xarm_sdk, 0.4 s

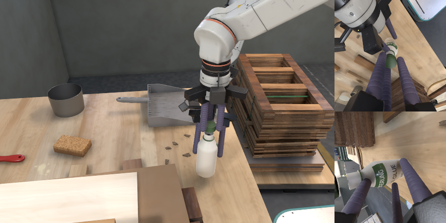R 615 -46 880, 24 73 -64, 72 -58 -39, 65. L 618 -34 985, -1 0 -100, -83 56 0, 31. Camera 780 525 1433, -7 -81 -58, -100 10 -1
right.set_servo_cartesian([615.1, -46.3, 880.0, -149.0, -41.5, 29.3])
right.set_gripper_position(478)
left.set_servo_cartesian([617.6, -34.1, 985.3, 179.8, -0.3, -123.7])
left.set_gripper_position(226)

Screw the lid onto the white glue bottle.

right.set_servo_cartesian([614.6, -46.4, 881.1, -148.9, -41.6, 29.3])
right.set_gripper_position(296)
left.set_servo_cartesian([616.7, -33.3, 979.2, 180.1, -0.1, -123.7])
left.set_gripper_position(190)
